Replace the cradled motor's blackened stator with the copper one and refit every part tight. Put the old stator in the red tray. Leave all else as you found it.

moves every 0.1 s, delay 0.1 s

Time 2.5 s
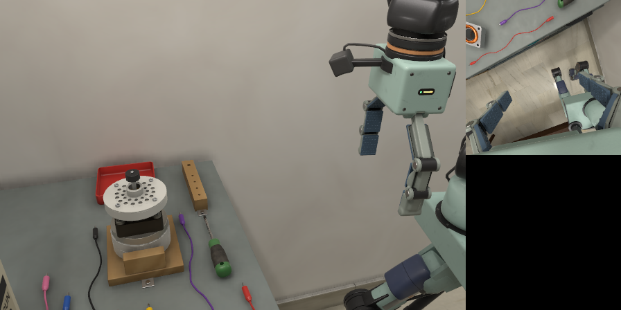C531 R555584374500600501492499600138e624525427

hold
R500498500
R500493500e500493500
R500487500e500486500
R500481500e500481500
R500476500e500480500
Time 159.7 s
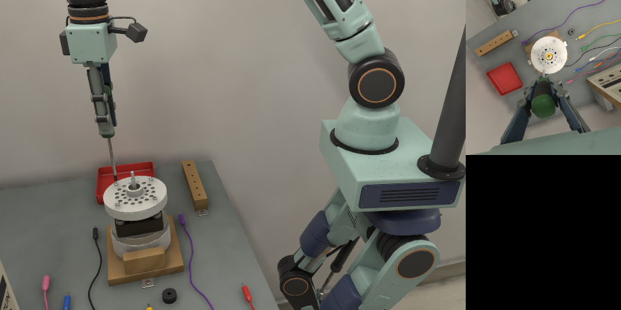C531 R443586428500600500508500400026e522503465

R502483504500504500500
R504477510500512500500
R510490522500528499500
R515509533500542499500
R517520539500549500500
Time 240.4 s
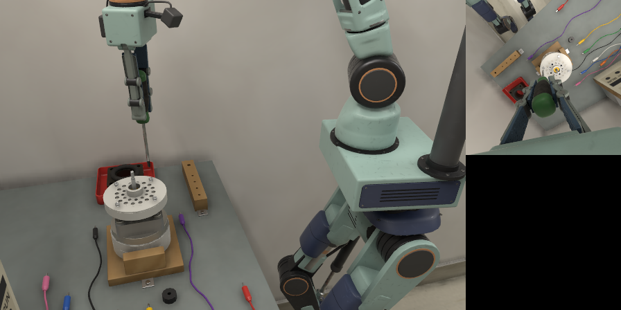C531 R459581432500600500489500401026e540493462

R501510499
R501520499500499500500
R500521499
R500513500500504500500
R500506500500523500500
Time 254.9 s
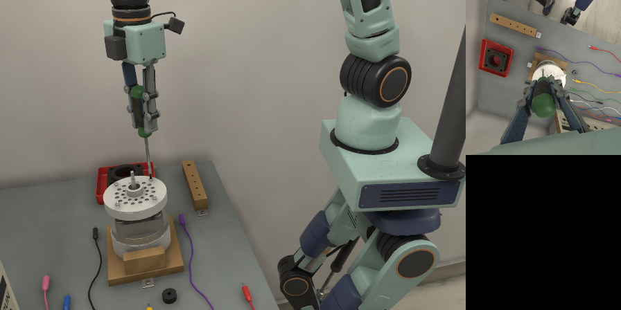C531 R459588432500600500579500439026e543493446

R500499500500445501500
R500500501500444501500
R501500501500445500500
R500500501500444500500
R499500500500444500500
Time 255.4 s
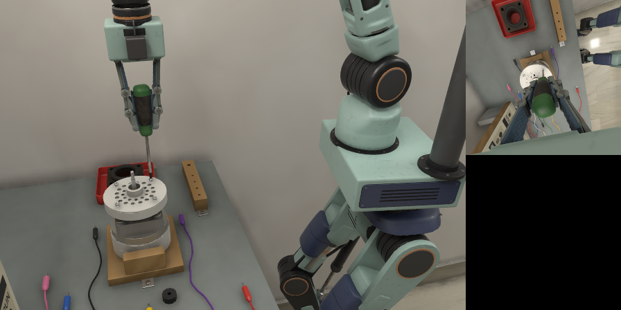C531 R460587432500600500594500535026e543493448

R499499500500444501500
R500500501500444501500
R500500501500444500500
R499500501500444500500
R499500500500444500500
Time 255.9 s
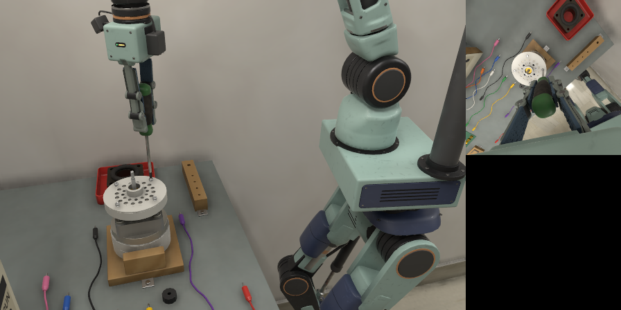C531 R459587433500600500517500599026e542493451

R500500500500444501500
R500499500500444501500
R499499500500444500500
R499500500500443500500
R500501499500444500500
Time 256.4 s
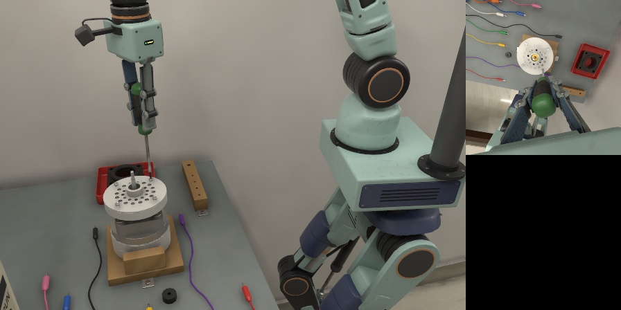C531 R459587433500600500430500572026e541493454

R500500499500444501500
R500499500499444501500
R500499500499444500500
R500500500500445501500
R500501499500446501500
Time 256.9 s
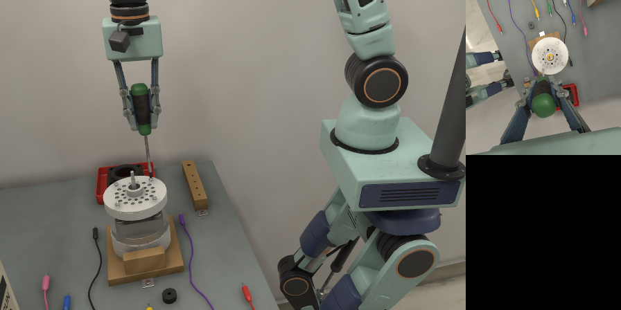C531 R459587432500600500406500465026e540493457

R501503499500459501500
R500504500500477500500
R500503500500510500500
R500502501500540499500
R500502501500554499500
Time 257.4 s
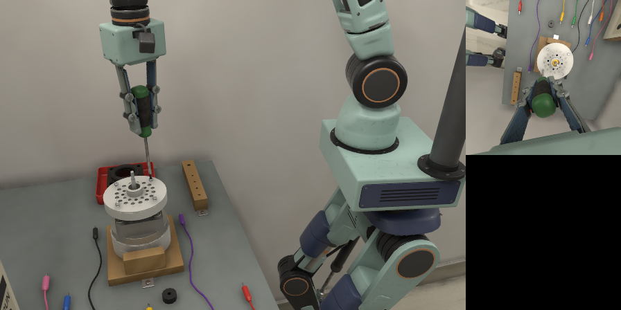C531 R459588432500600500422500437026e539493459

R500502500500558499500
R500502500500558499500
R500502500500558499500
R500502500500557499500
R500502500500557499500
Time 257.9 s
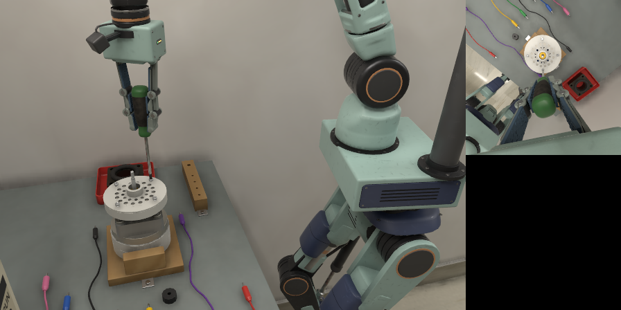C531 R459588432500600500406500535026e540493456

R501502500500558499500
R501502500500558499500
R501502500500558499500
R501502500500558499500
R501502500500558499500
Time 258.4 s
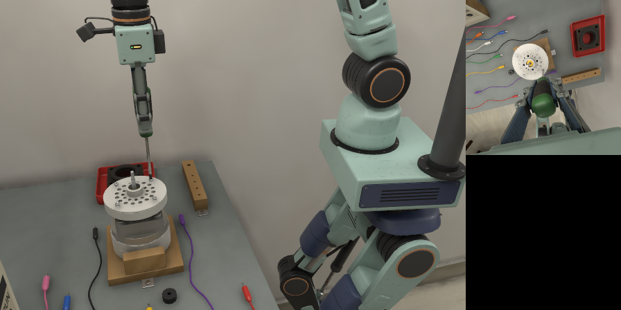C531 R459588433500600500484500599026e541493453

R501502499500557499500
R500502499500558499500
R500502499500557499500
R500502499500557499500
R500502499500557500500
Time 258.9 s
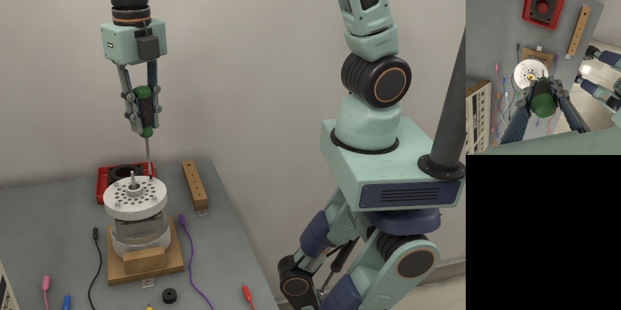C531 R459588433500600500570500571026e542493450

R500502499500558500500
R500502499500558499500
R500502499500557499500
R500502499500554500500
R500502499500535500500
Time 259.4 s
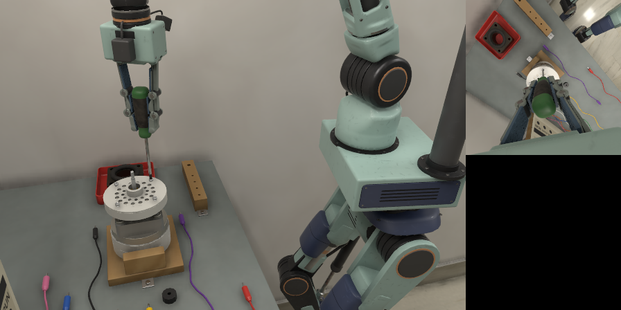C531 R459588432500600500594500466026e542493447

hold
hold
hold
R500499500500497500500
R500497500500490500500
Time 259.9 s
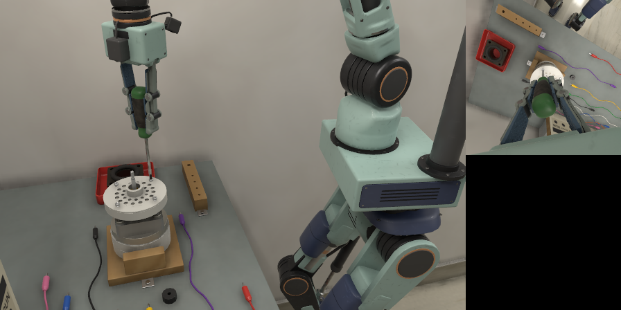C531 R459588432500600500585500448026e543493446

R500496500500472500500
R500498501500454501500
R500499501499446501500
R500500501500445500500
R500500501500444500500
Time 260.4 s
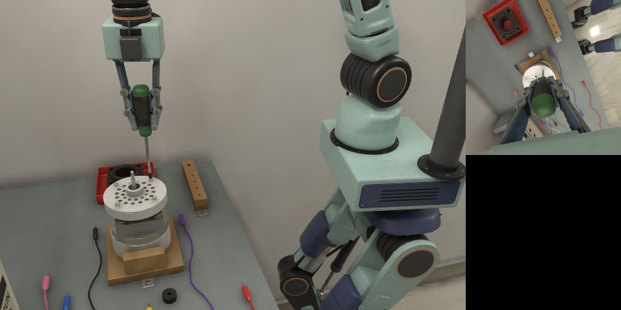C531 R459587432500600500600500505026e543493448

R500500500500443501500
R500499500500444501500
R500499501500444501500
R499500501500443500500
R499500501500444500500
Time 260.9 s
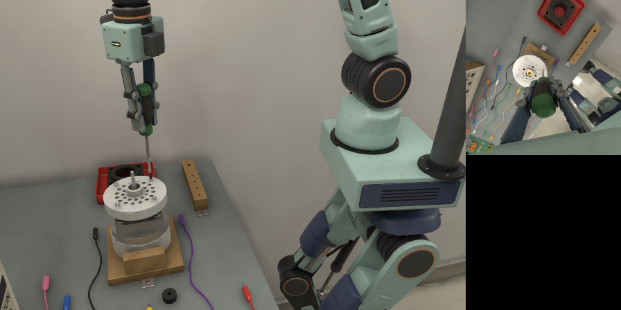C531 R459587433500600500536500593026e542492451

R499500500500445500500
R500500500500444501500
R500500500500444501500
R500500500500444501500
R499500499500445500500
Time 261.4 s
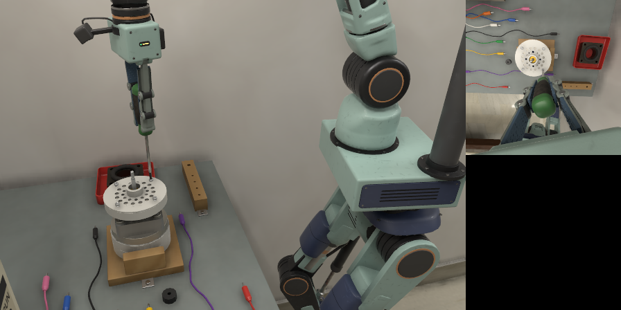C531 R459587433500600500437500578026e541493454

R499500499500443500500
R500500500500444501500
R500499500500443501500
R500499499500443501500
R500500499500445500500
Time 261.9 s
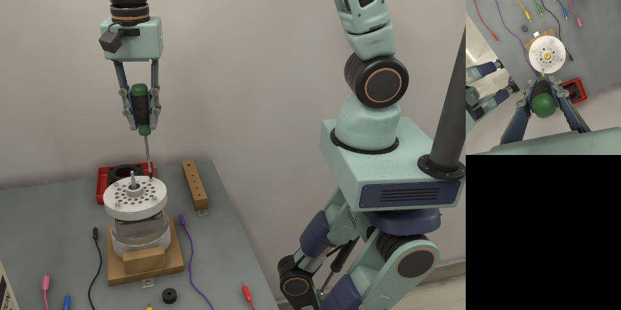C531 R459587432500600500401500484026e540493457

R501500500500445500500
R501500500500446501500
R500503500500458501500
R500505500500478500500
R500504500500511499500
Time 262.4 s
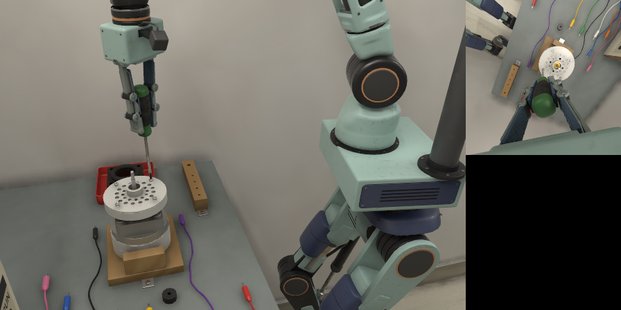C531 R459588432500600500450500413026e539493460

R500502501500540500500
R500502501500554500500
R500502500500557499500
R499502500500557499500
R500502500500558499500
